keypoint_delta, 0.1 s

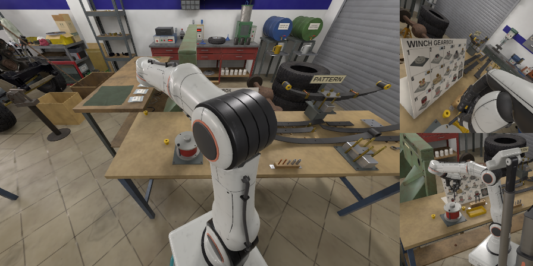R -31 418 567, 10 99 4, 96 -10 26, 0, tips 22 55 176, 34 76 178, 8 76 177, -15 61 79, -31 59 72. Base. Camera 650, 0 69 73, 100 0 0

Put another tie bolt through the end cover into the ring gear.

R453505500493500498503499495t501508497i498495498m501497498r500501500l501500500 B500500500
